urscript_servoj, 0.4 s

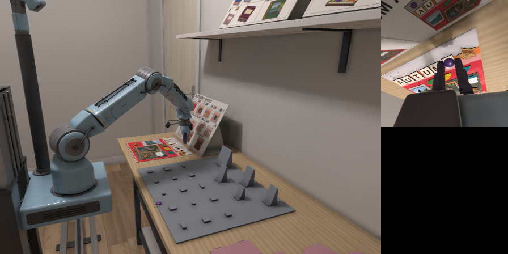R joints -19 56 17 73 -35 64 37, 621 294 57, 0 -1 -100, -26 -97 1, 18. Torso joints 500. Base. Camera 114 -1023 541, 37 89 -28, 93 -38 0
servoj([-0.3327, 0.9716, 0.2910, 1.2663, -0.6078, 1.1172, 0.6424])
rq_move(191)
set_torso([0.500])
set_base([0.000, 0.000, 0.0000])

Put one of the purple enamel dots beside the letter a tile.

servoj([-0.3711, 1.0138, 0.2858, 1.2019, -0.6107, 1.1418, 0.6488])
rq_move(224)
